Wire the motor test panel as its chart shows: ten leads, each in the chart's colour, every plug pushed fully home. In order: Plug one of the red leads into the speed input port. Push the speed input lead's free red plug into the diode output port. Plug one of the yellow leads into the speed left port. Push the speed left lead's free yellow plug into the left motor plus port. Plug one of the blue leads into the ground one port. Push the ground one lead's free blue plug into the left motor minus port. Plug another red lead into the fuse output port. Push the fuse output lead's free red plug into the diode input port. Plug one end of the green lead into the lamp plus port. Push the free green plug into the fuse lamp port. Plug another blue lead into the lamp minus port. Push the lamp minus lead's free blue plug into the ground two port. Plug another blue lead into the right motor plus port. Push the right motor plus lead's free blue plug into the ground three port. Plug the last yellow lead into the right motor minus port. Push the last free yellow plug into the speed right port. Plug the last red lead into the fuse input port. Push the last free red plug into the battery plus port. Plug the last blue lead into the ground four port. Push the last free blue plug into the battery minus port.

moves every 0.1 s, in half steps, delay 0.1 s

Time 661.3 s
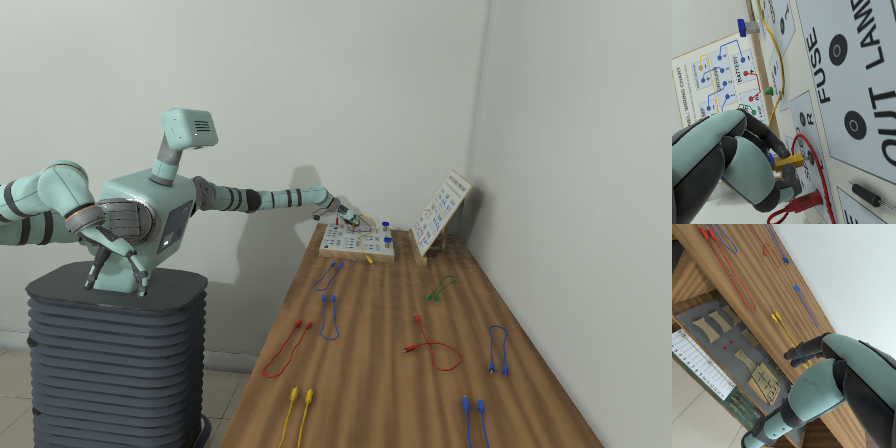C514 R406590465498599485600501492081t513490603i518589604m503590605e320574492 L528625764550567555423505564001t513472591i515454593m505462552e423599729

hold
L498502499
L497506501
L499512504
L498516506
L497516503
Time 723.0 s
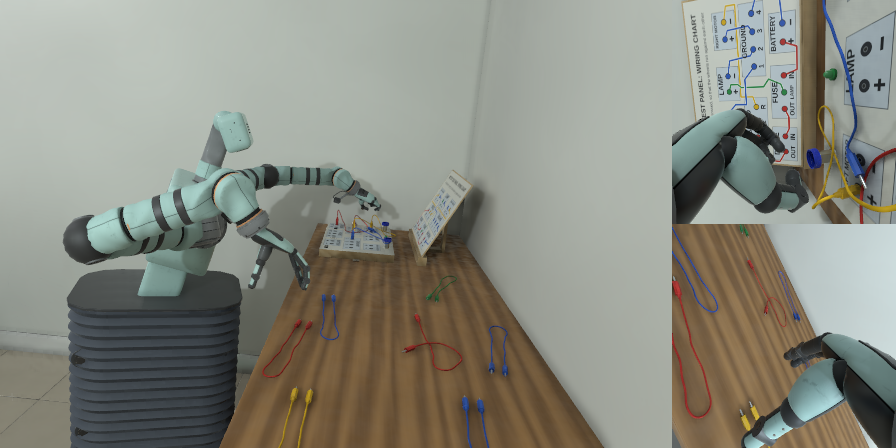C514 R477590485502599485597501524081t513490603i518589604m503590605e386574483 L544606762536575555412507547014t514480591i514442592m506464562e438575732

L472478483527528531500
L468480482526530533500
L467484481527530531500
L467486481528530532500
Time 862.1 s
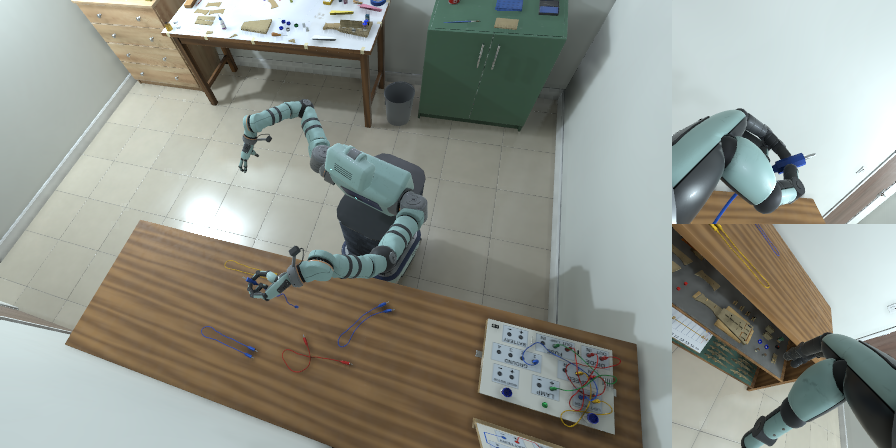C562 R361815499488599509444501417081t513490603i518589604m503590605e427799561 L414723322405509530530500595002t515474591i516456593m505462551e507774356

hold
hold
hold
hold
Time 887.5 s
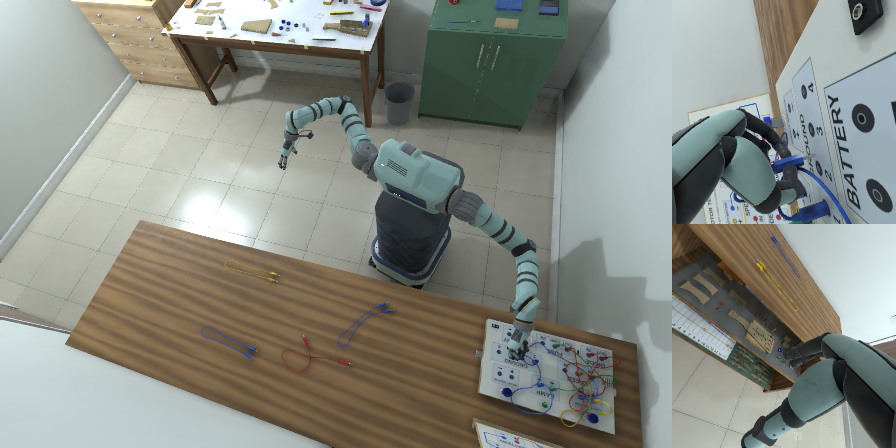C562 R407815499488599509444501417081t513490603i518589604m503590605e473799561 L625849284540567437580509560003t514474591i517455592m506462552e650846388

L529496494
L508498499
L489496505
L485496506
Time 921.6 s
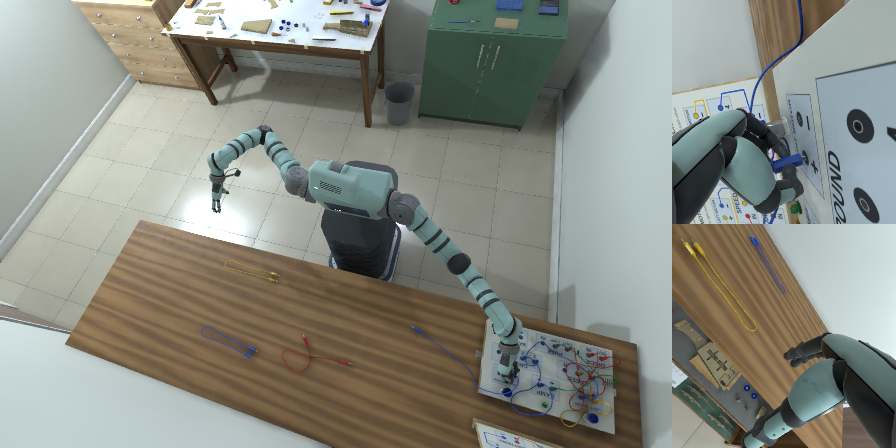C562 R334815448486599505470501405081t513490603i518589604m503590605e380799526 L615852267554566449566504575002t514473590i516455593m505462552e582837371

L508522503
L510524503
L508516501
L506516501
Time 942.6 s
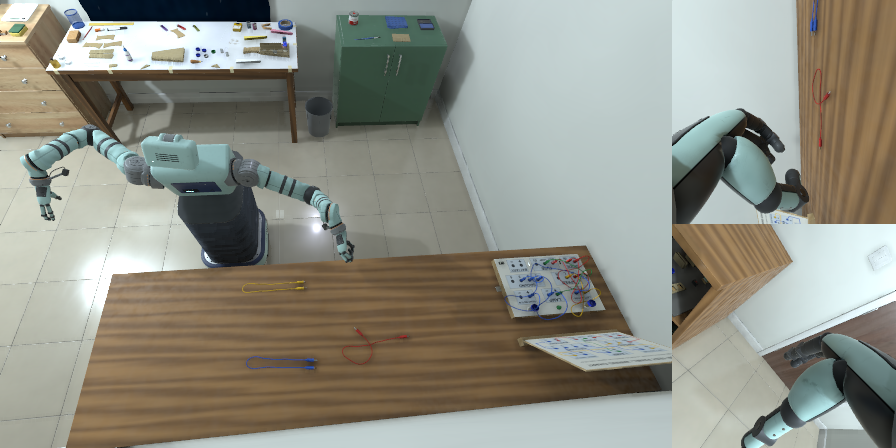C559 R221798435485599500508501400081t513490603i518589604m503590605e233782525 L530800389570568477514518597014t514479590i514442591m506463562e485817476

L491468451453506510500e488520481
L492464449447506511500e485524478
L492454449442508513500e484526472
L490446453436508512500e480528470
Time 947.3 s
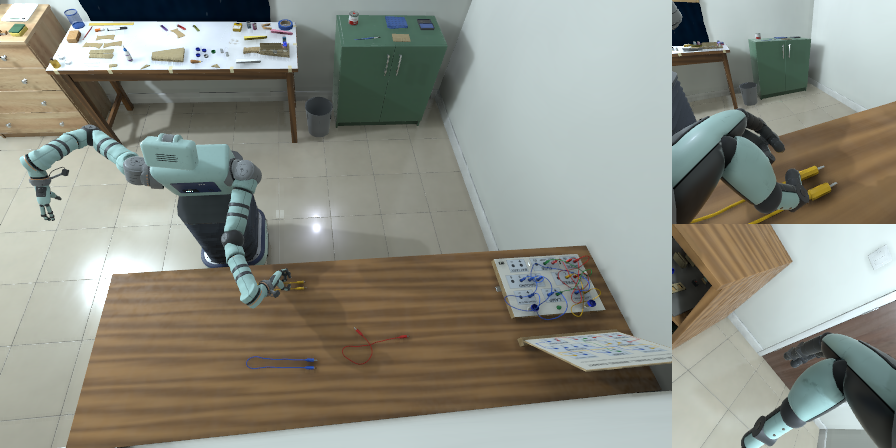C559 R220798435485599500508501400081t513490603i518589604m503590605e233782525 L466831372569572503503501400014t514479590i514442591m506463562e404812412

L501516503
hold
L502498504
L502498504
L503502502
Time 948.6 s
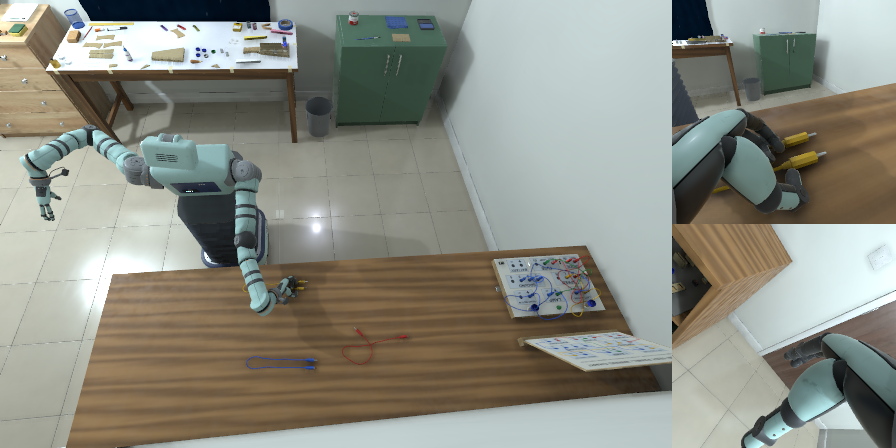C559 R220798435485599500508501400081t513490603i518589604m503590605e233782525 L473845371569572506508501400014t514479590i514442591m506463562e417814412

L518504505
L504508505
L498506503
Li500500501
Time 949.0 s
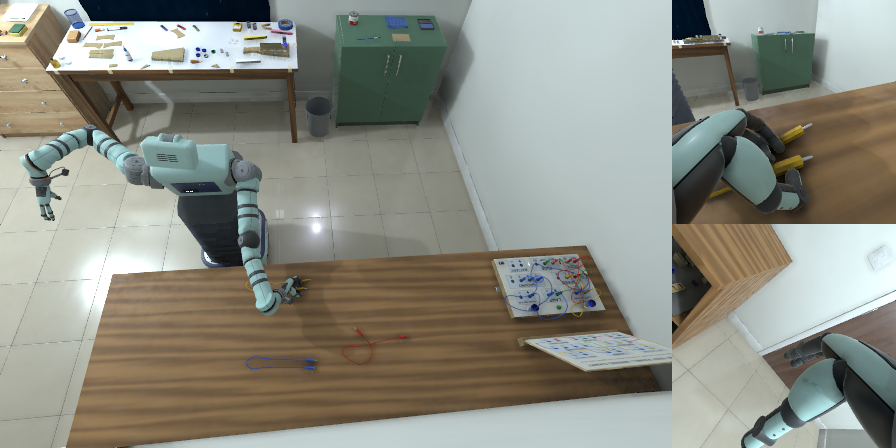C559 R220798436485599500508501400081t513490603i518589604m503590605e233782525 L477846371569572506507501400014t514479590i514442591m506463562e421813412

hold
hold
hold
Lt500495500i500505500
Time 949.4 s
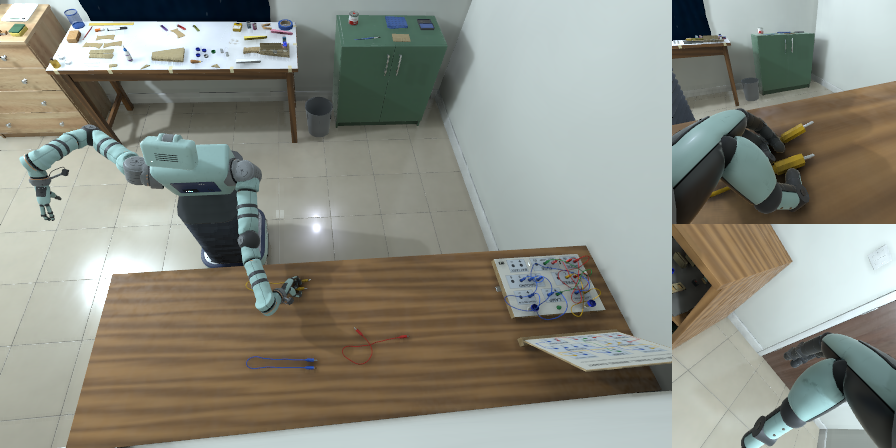C559 R220798436485599500508501400081t513490603i518589604m503590605e233782525 L477846371569572506507501400013t515479590i514443591m505463562e421813412

hold
hold
Lt500497500i501505500
hold
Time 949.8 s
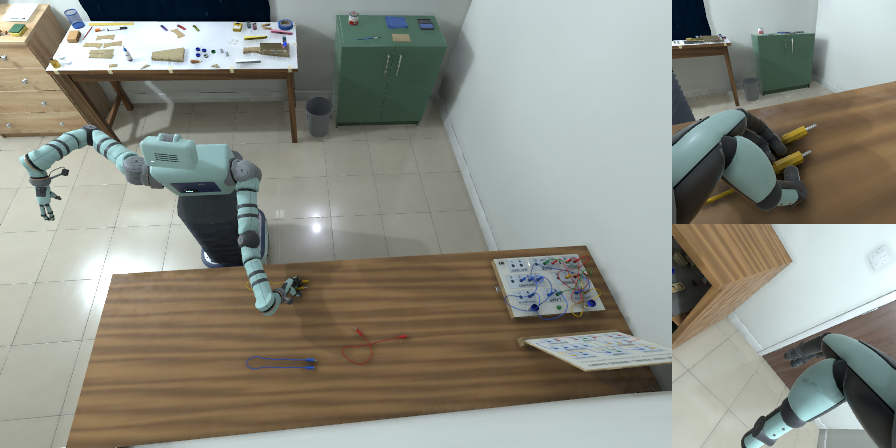C559 R220798436485599500508501400081t513490603i518589604m503590605e233782525 L477846371569572506507501400008t515475591i515446591m505463562e421813412

Lt500503500i501505500
Lt499504500i500505501
hold
Li500505500
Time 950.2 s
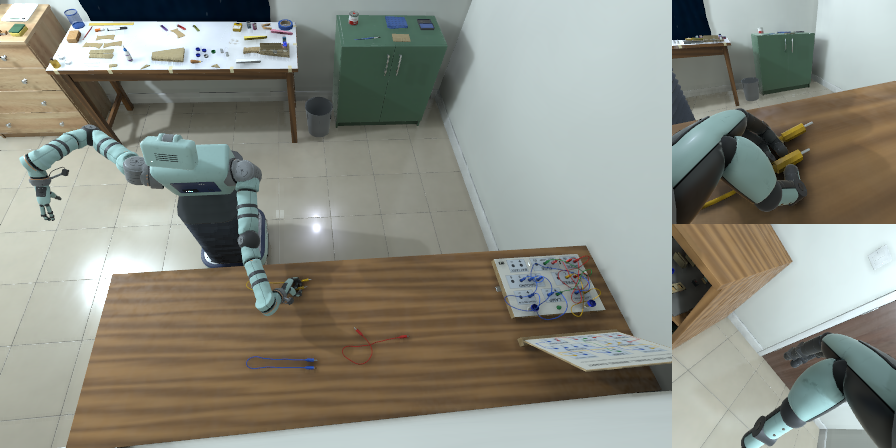C559 R220798435485599500508501400081t513490603i518589604m503590605e233782525 L477846371569572506507501400006t515476590i516451592m505463562e421813412

Li501505499
Li501506499
Lt501492497i502508495m500500499
Lt501482493i503514489m500500497
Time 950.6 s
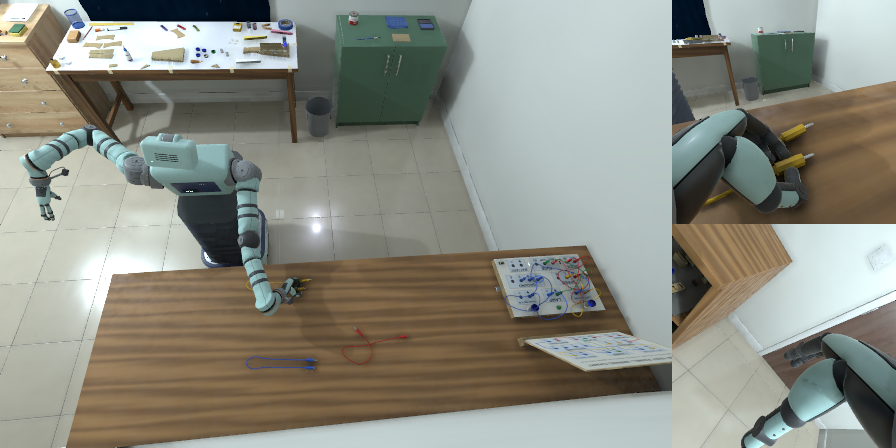C559 R220798436485599500508501400081t513490603i518589604m503590605e233782525 L477846371569572505507500400005t515478590i516456592m506463562e421813412

Lt503475487i504519482
Lt503476486i503520482
Lt503476486m500500497
L501502503t503476485i505521481
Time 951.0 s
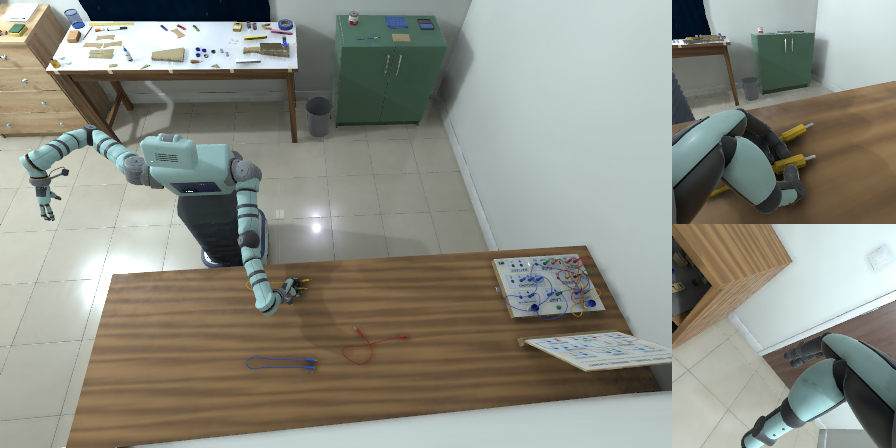C559 R220798435485599500508501400081t513490603i518589604m503590605e233782525 L477846371569572505507500400002t515475591i516456592m505463560e421813412

Lt503476485m500500497
hold
Li506522480m500500498
hold
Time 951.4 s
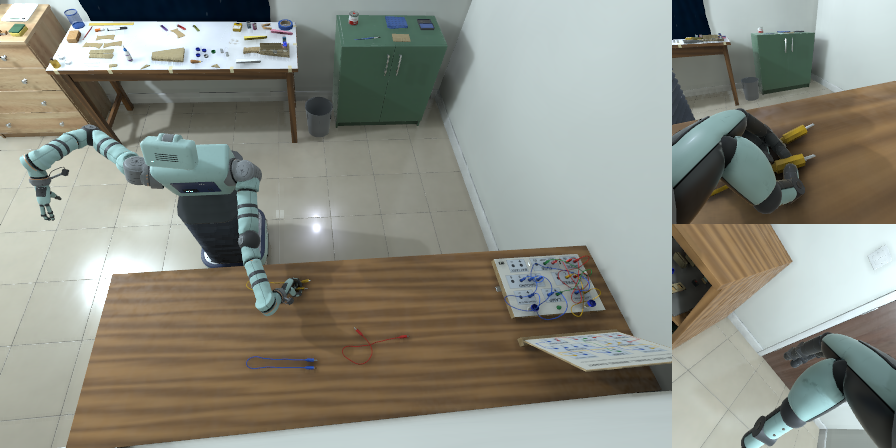C559 R220798436485599500508501400081t513490603i518589604m503590605e233782525 L477846371569572505507500400002t515474591i516456592m505463557e421813412

Lt503476485m500500498
hold
Lm500500498
hold
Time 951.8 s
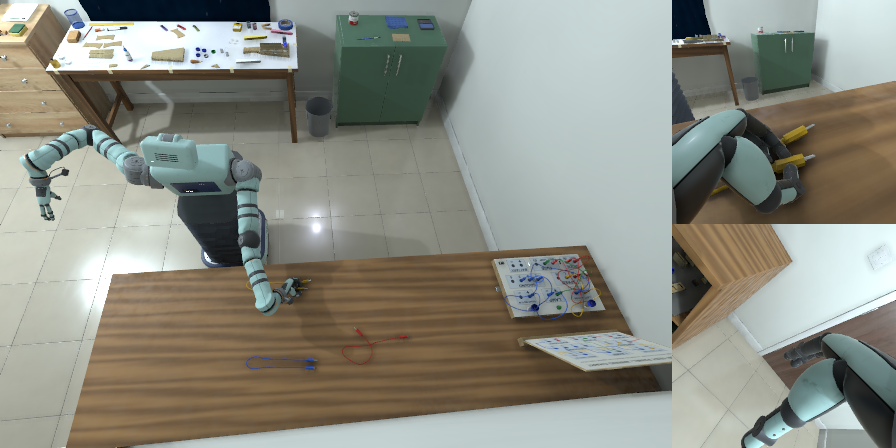C559 R220798436485599500508501400081t513490603i518589604m503590605e233782525 L477846371569572505507500400002t515474591i516456592m506462555e421813412

hold
L502486504
L504466505
L511434504496498500500t503478486i505521482m500500499
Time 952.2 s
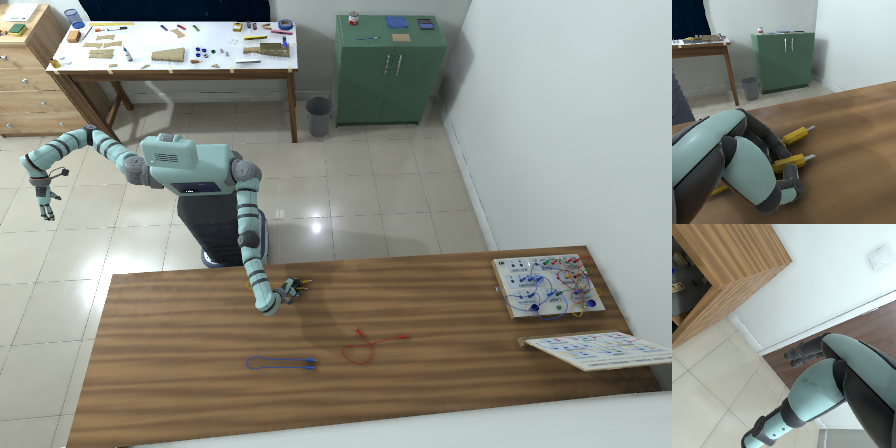C559 R220798435485599500508501400081t513490603i518589604m503590605e233782525 L477845371569572505507500400002t514474591i516456593m506462554e420813412

L520404505492494498500t502482490i504518486m500499498
L534400508481484496500t502486493i503515490e515432486
L550410510468474495500t502487493i503514490e534426489
L555426509459470495500e546434496
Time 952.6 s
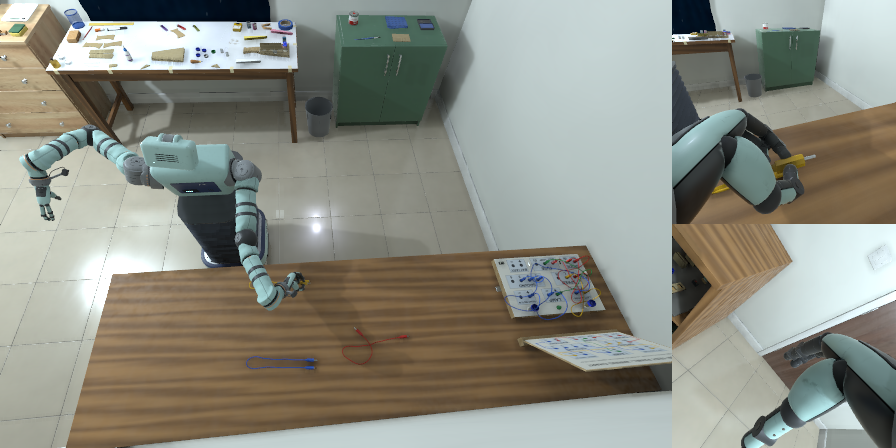C559 R220798435485599500508501400081t513490603i518589604m503590605e233782525 L482827371569572504514492401002t514474591i516456593m506462552e420804409

L558444508457470494500e550444501
L556456507457468494500t502485493i503515489m500501501e553456508
L553466508459468495500t502486493i503514490
L551474508460468493500t502485493i503515489
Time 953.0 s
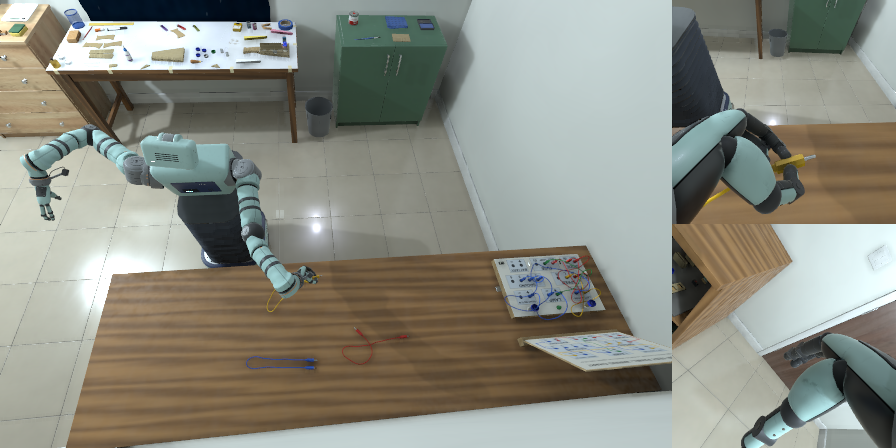C559 R220798435485599500508501400081t513490603i518589604m503590605e233782525 L494814372572569498535461415002t514474591i516456593m506462552e430791410

L549478507458468492500t503483491i504517487
L549482507459468495500t503481489i504519485
L546486508461468496500t503478487i505520482
L536490505466472495500t504476485i506522480
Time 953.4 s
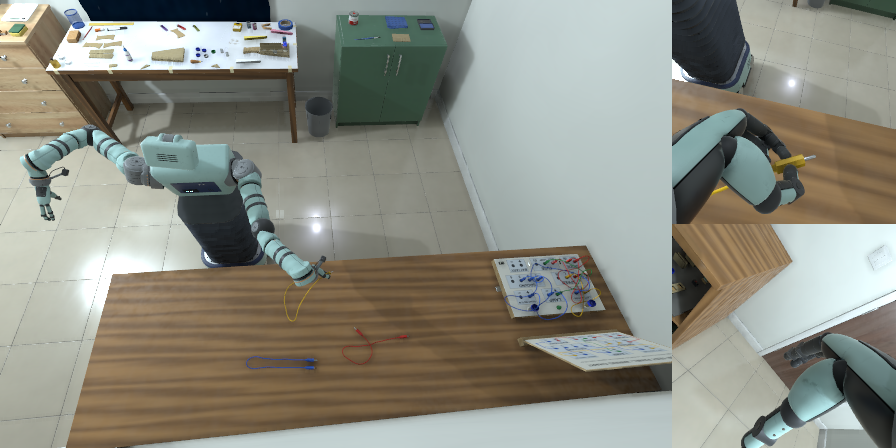C559 R220798435485599500508501400081t513490603i518589604m503590605e233782525 L506809373576565497551436442002t514474591i516456593m506462553e440786413

L526492503475480495500t504475484i506523479
L514494503485490498500t503478486i505521481
L504498505t503482490i504518486m500499499
L500498504t502486493i503514490
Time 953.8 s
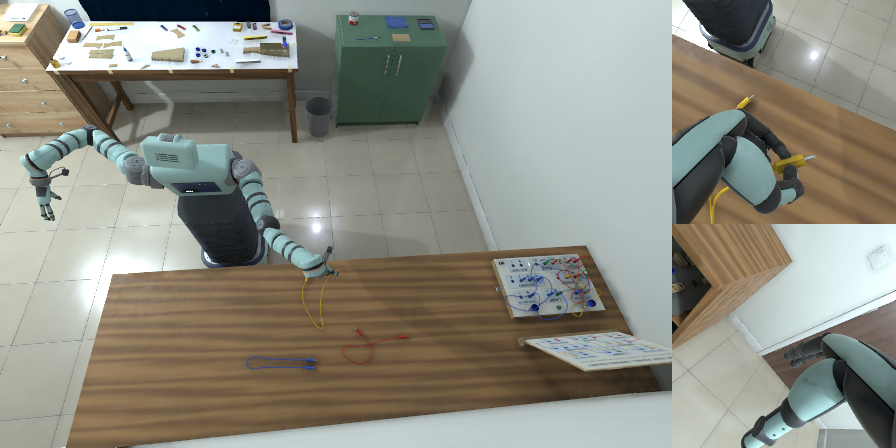C559 R221798435485599500508501400081t513490603i518589604m503590605e233782525 L512808373579562497557426465002t514474591i516456593m506462553e444785414

Lt502487494
hold
hold
hold
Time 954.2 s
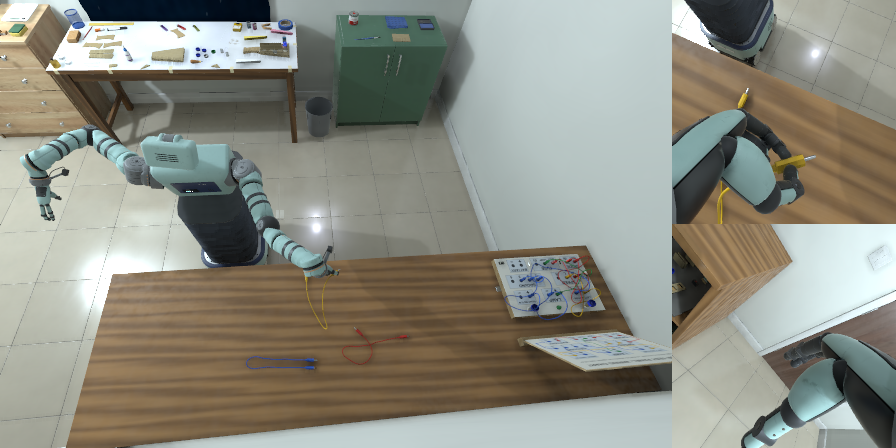C559 R221798435485599500508501400081t513490603i518589604m503590605e233782525 L512808374579562497557426465003t514474591i516456593m506461552e444786414

L498498503
hold
hold
hold
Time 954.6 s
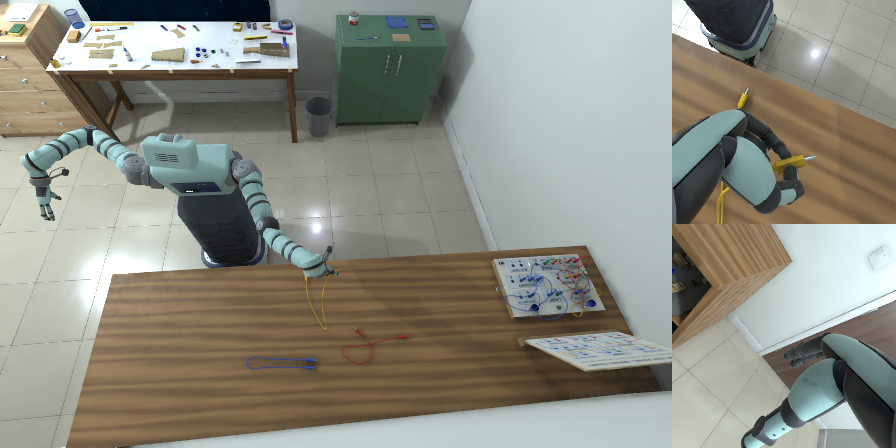C559 R221798435485599500508501400081t513490603i518589604m503590605e233782525 L512808373579562497557426465003t514474591i516456593m506461552e444786414

hold
hold
B500501500
B499505499
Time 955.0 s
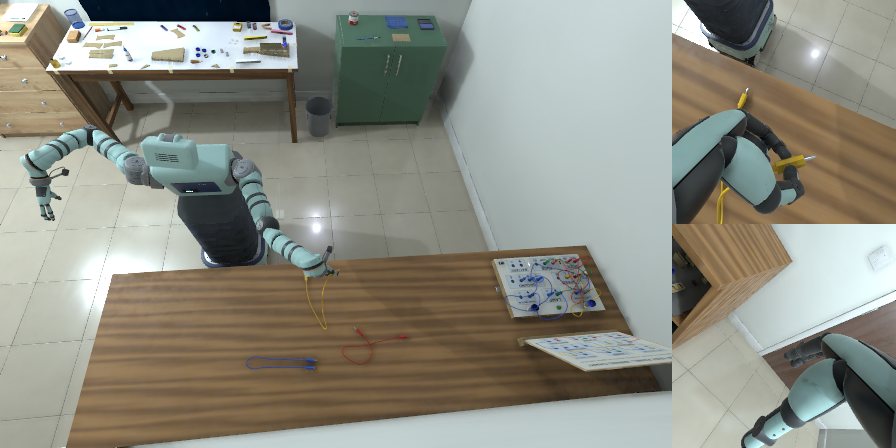C559 R221798435485599500508501400081t513490603i518589604m503590605e233782525 L512808374579562497557426465003t514474591i516456593m506461552e444786414

B497511498
B496516497
B496521496
B495526495
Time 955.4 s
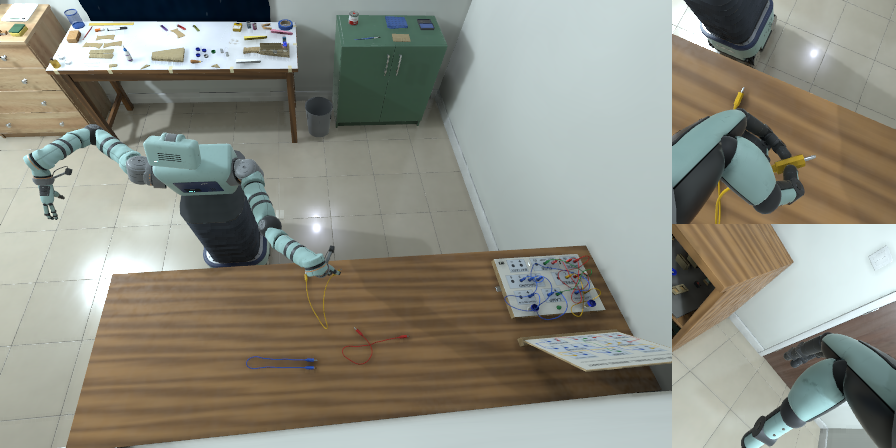C559 R224798438485599500507501400081t513490603i518589604m503590605e238782527 L515808374579562496557426464003t514474591i516456593m506461552e447786415

B493530494
B492535493
B492539492
B491543492
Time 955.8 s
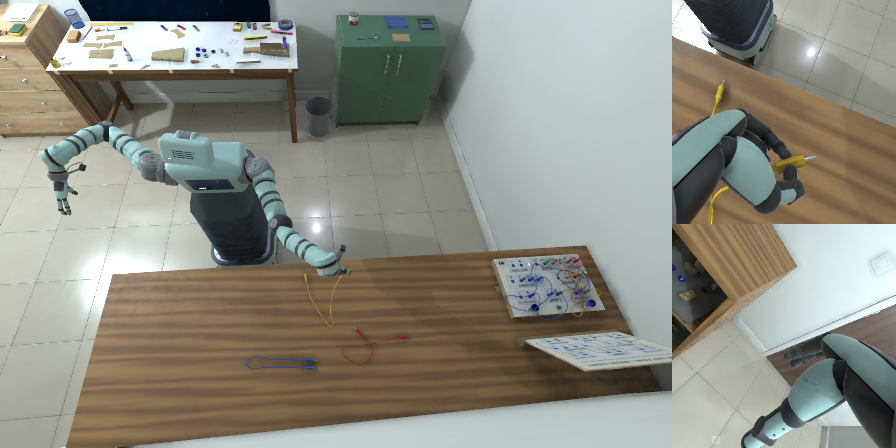C559 R236798444485599500506501400081t513490603i518589604m503590605e251782534 L526808375579562495556426463003t514474591i516456593m506461552e459786417

B490547491
B489551490
B489555489
B488557489
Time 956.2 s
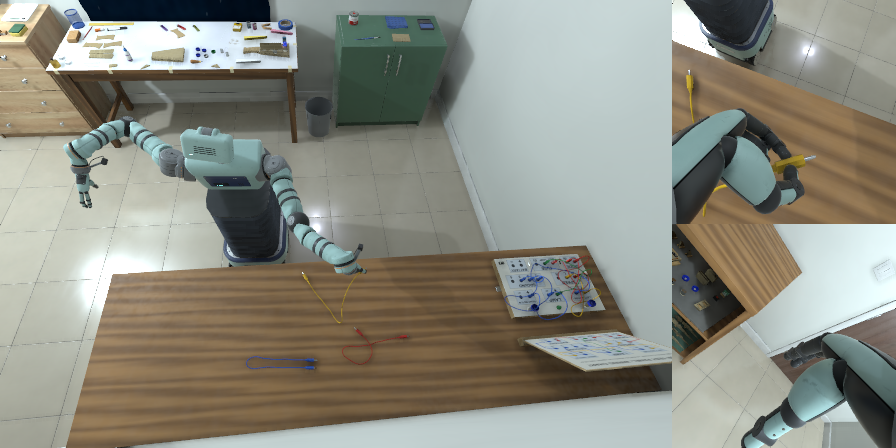C559 R255798453485599501503501400081t513490603i518589604m503590605e272782543 L542808376578562493555426462003t514474591i516456593m506461552e476786420

B487560489
B487563488
B487565487
B486567487
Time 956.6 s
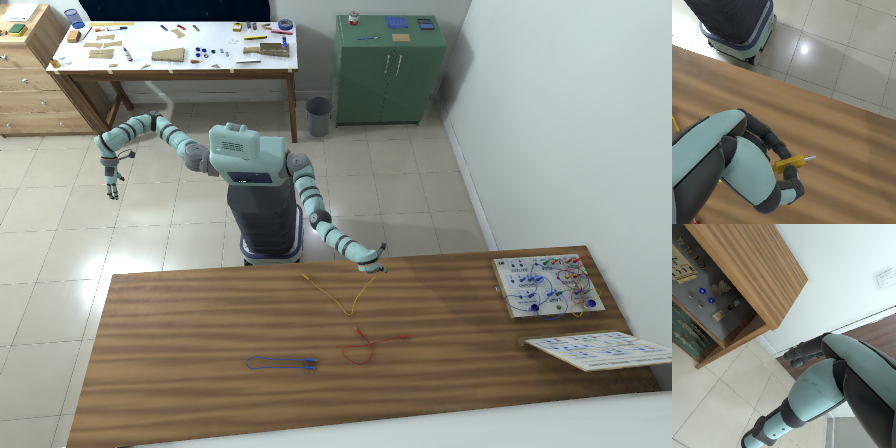C559 R279798465485599501499501400081t513490603i518589604m503590605e300782553 L564808377578562490553426460003t514474591i516456593m506461552e500786424

B486569487
B486569486
B486570486
B485570486
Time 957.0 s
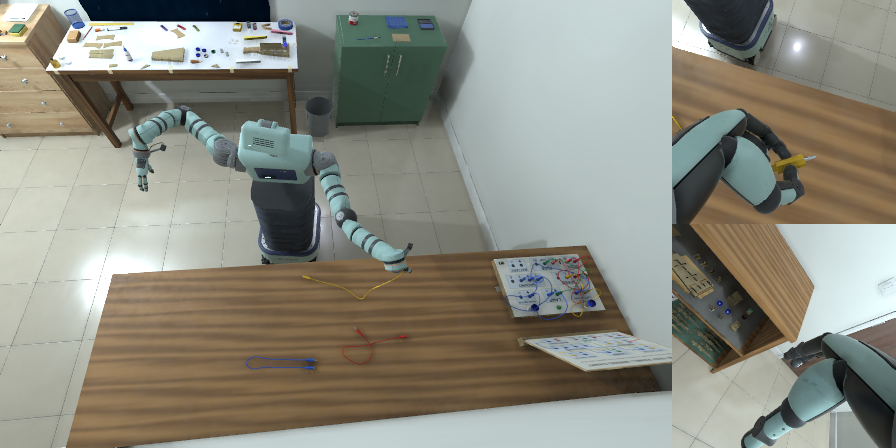C559 R308798477485599502495501400081t513490603i518589604m503590605e332782564 L588808377577562486552426458003t514474591i516456593m506461552e526786426

B485571486
B486571487
B486570487
B485568486
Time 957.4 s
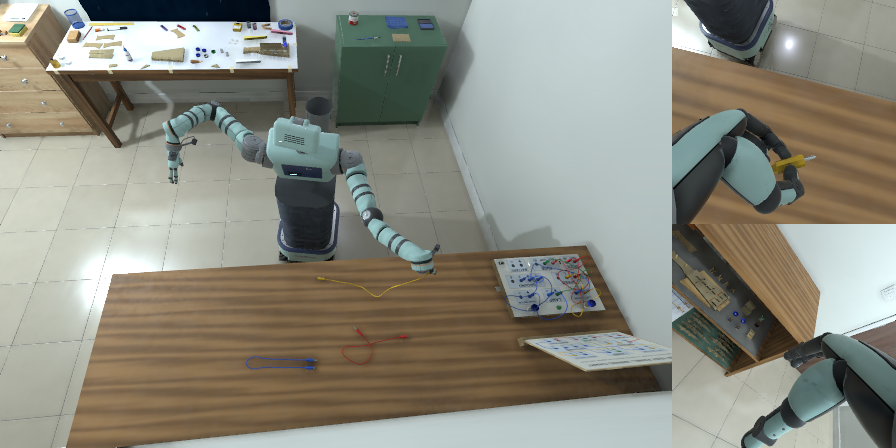C559 R337798488485599502491501400081t513490603i518589604m503590605e365782574 L613808377577562483550426456003t514474591i516456593m506461552e553786428

B486567487
B487566488
B487563488
B487561488
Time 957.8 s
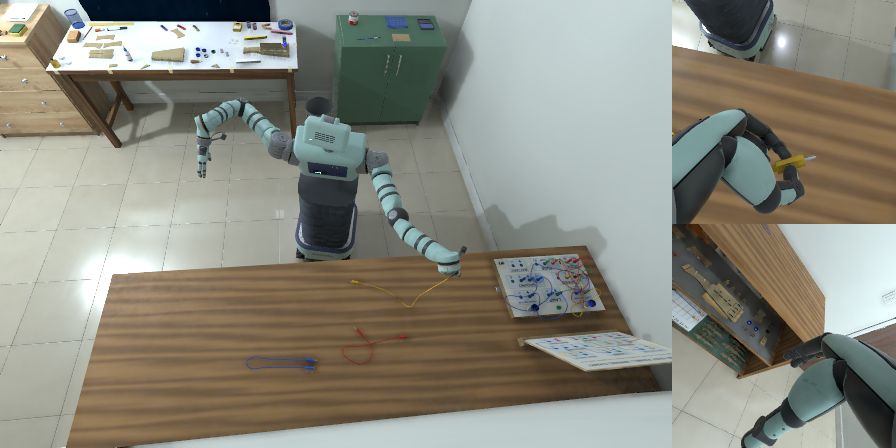C559 R366798497485599503487501401081t513490603i518589604m503590605e398782582 L638808375576562480548426454003t514474591i516456593m506461552e580786429

B488558488
B489555489
B489552490
B490548491
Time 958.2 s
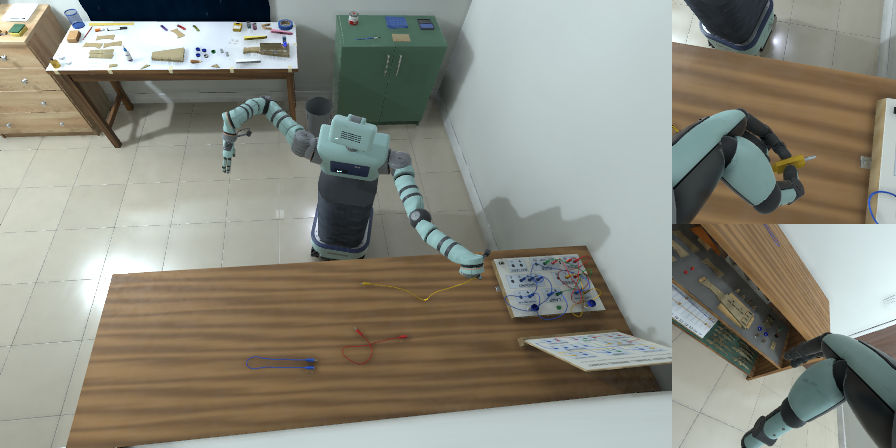C559 R392798505486599504483501401081t513490603i518589604m503590605e426782588 L659808372575562477547426452003t514474591i516456593m506461552e602786428

B491544491
B491540492
B492536493
B493531494
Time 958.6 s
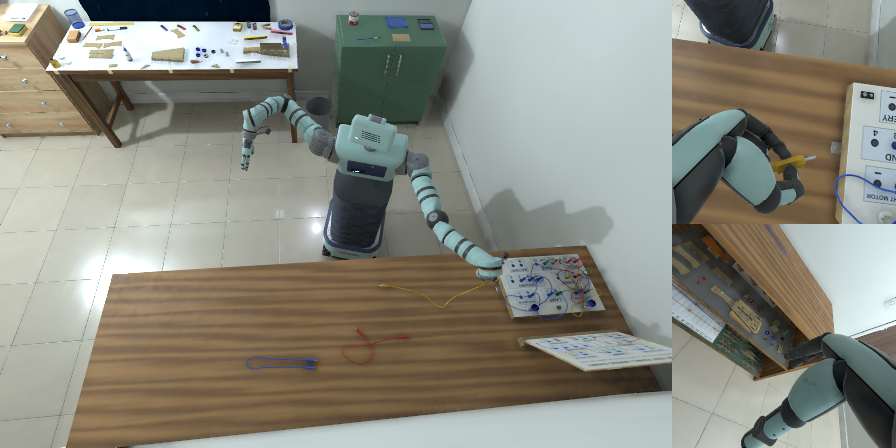C559 R412798509486599504480501402081t513490603i518589604m503590605e448782592 L674808370574562475545426450003t514474591i516456593m506461552e620786427

B494526495
B496522496
B497517497
B497512497
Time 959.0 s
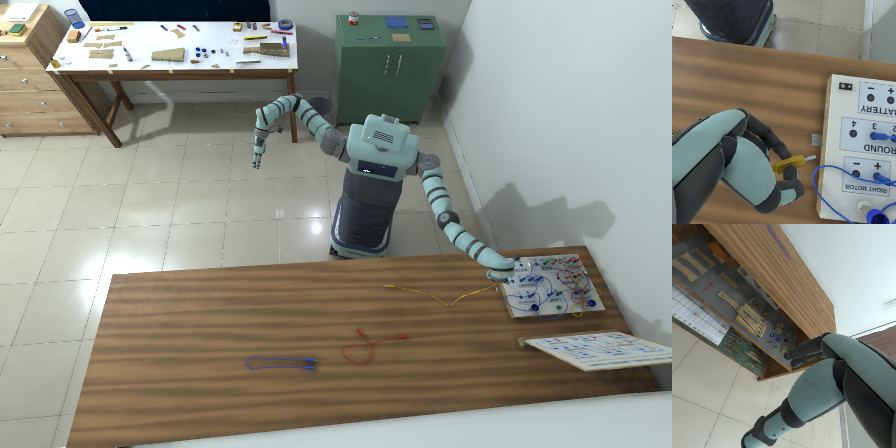C559 R424798512486599504479501402081t513490603i518589604m503590605e461782594 L684808368574562474544426450003t514474591i516456593m506461552e630786427

B498507498
hold
hold
hold
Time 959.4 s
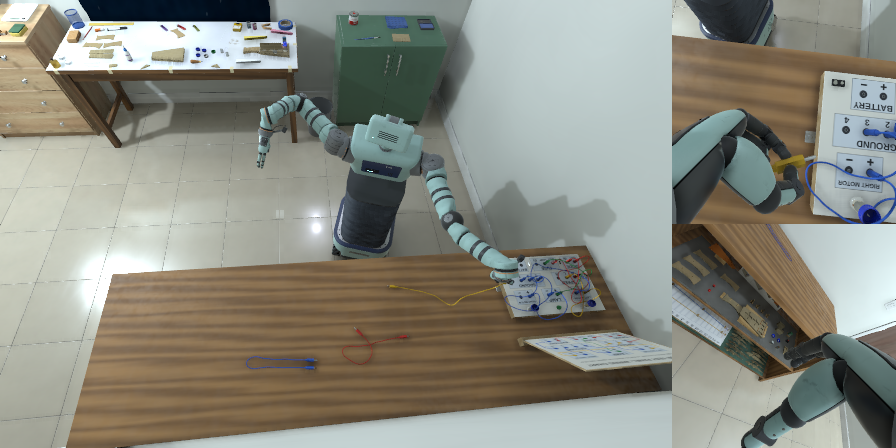C559 R427798513486599504478501402081t513490603i518589604m503590605e465782595 L687808368574562473544426450003t514474591i516456593m506461552e633786426

hold
hold
hold
L511496502492492502500
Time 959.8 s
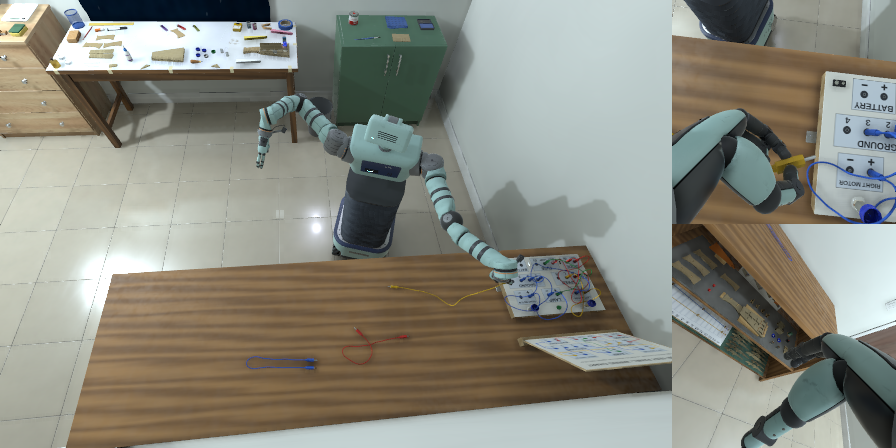C559 R427798513486599504478501402081t513490603i518589604m503590605e465782595 L686808368574562473544426449003t514474591i516456593m506461552e633786426

L519496499482484503500
L529496498472476505500
L537496496466470508500
L540496495463468509500
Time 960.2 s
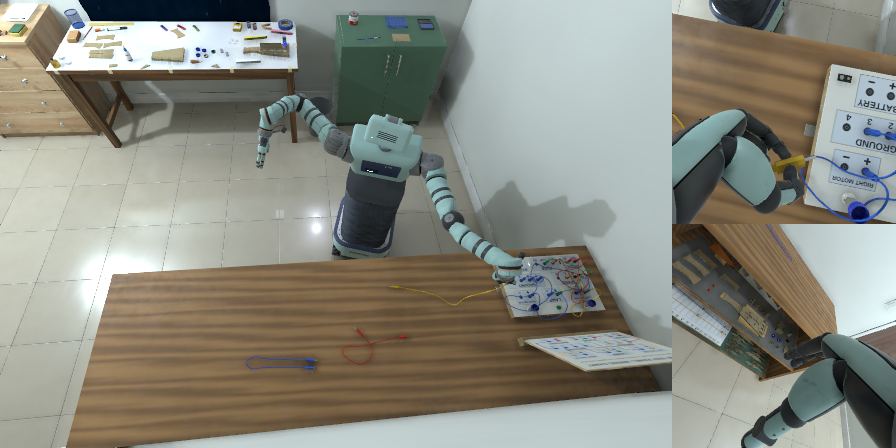C559 R426798513486599504478501402081t513490603i518589604m503590605e465782595 L690808367576560474551421465003t514474591i516456593m506461552e635786427

L540496495461466508500t503485493m500501501
L539498497462466510500t504483491i504516488
L537500496461466512500t504481489i504518486
L537502496461466512500
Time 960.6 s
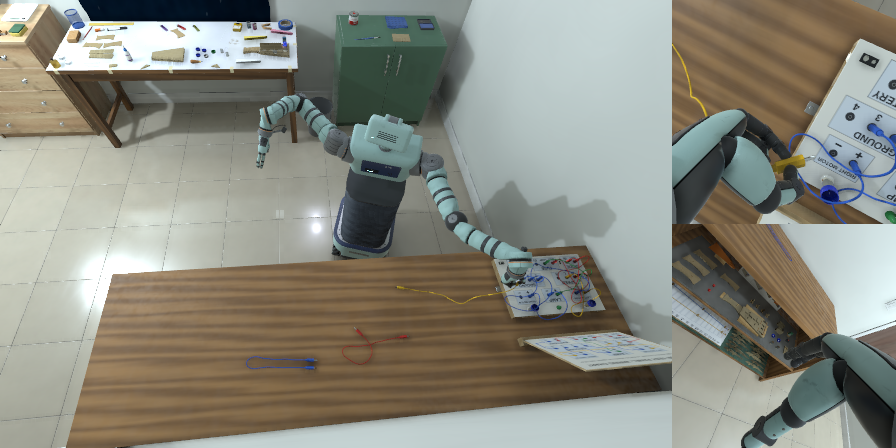C559 R427798513486599504478501402081t513490603i518589604m503590605e465782595 L699808365578559478561421503002t514474591i516456593m506462552e639787427

L536502498462466510500
L534504497462466510500t503481490i504517487
L532504497463468513500t502486493i503514490m500499499
L532504497462468515500t502484492i503515489
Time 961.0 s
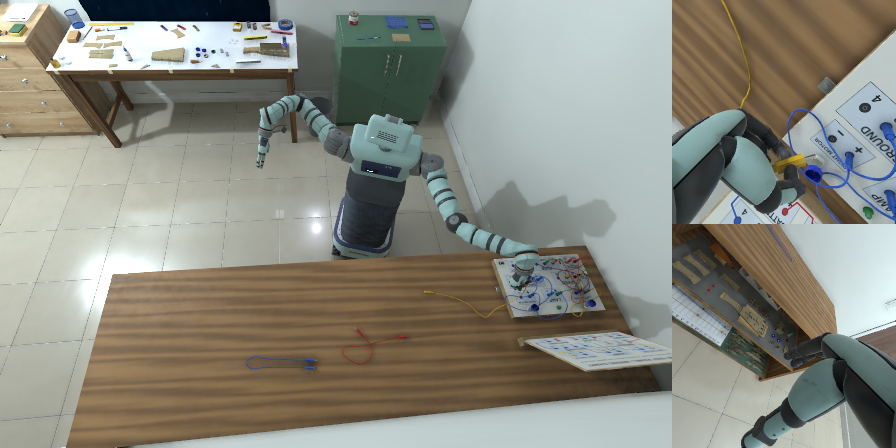C559 R427798513486599504478501402081t513490603i518589604m503590605e465782595 L707809364578559481561433542002t515474591i516456593m506462553e641791428

L533506498462468515500t502485492
L531508499462470515500i503514490
L528510500459470516500t503486493
L527510502461470517500i503513491m500501501
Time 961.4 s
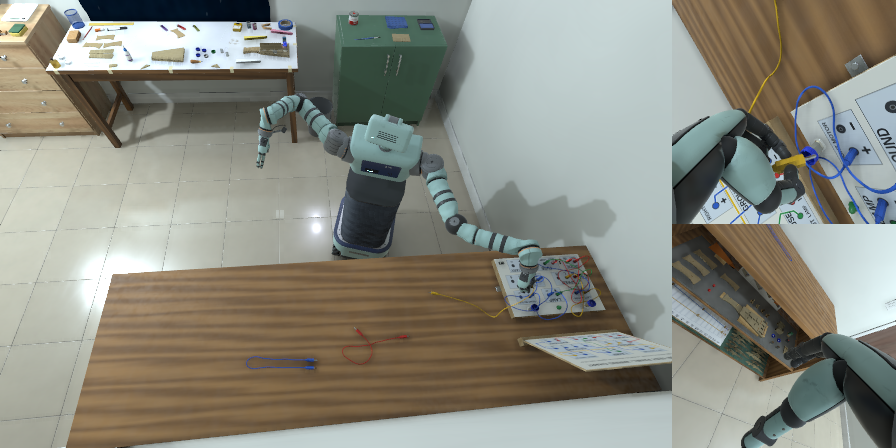C559 R427798513486599504478501402081t513490603i518589604m503590605e465782595 L714811363575563482553458573003t515474591i516456593m506461552e641794428

L525510501462472515500i503514490
L520512502464476514500t502486493
L515512502470480513500i503513491
L511514502479486509500
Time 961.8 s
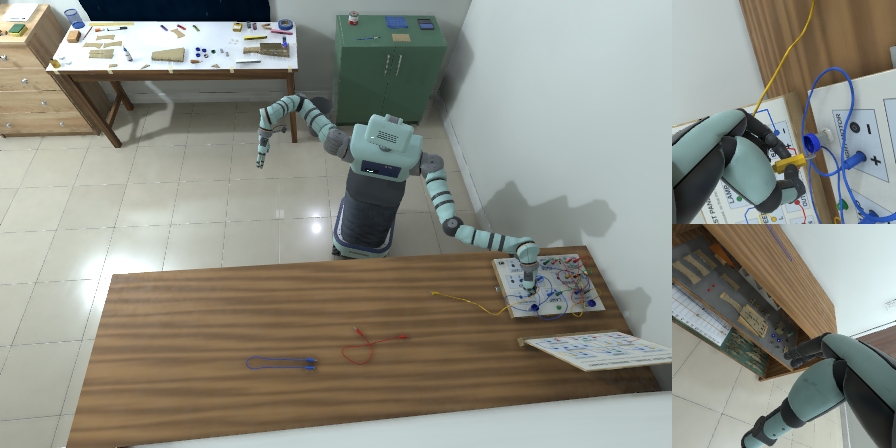C559 R427798513486599504478501402081t513490603i518589604m503590605e465782595 L719814363571567478539488591002t515474591i516456593m506462552e639798428

L506514501488492505500
L503506502
hold
L501498503500500500500
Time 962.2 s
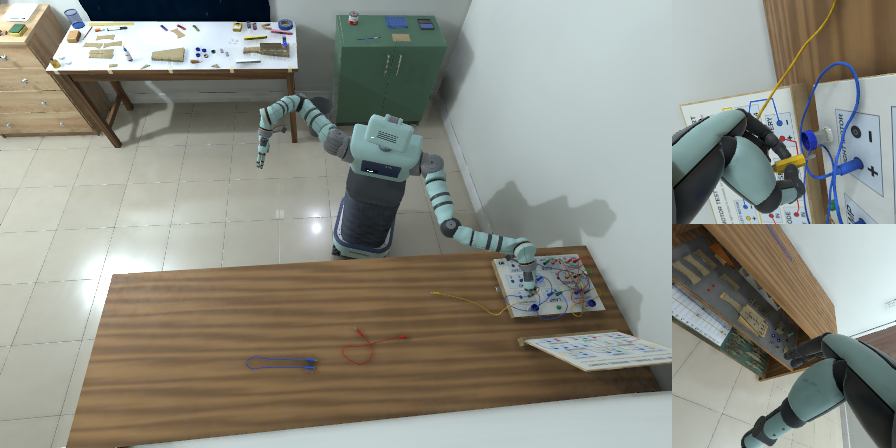C559 R427798513486599504478501402081t513490603i518589604m503590605e465782595 L721817363570567476532500595002t515474591i516456593m506463553e638801428

hold
hold
L499496502
hold
